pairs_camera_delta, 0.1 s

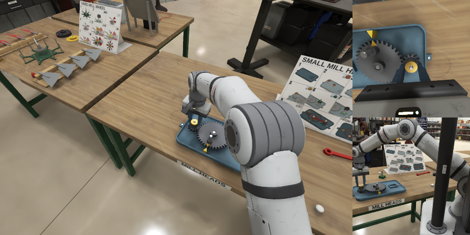R 84 17 783, 0 66 75, -87 -37 33, 33. Base. Head 65 49. Camera 669, 0 -66 -75

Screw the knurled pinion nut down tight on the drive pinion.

position x=-1 y=+0 z=+0 rotation rx=+0.0 ry=+0.3 rz=+0.4 grip=+12 | base forward=+0 left=+0 turn_left=+0.0
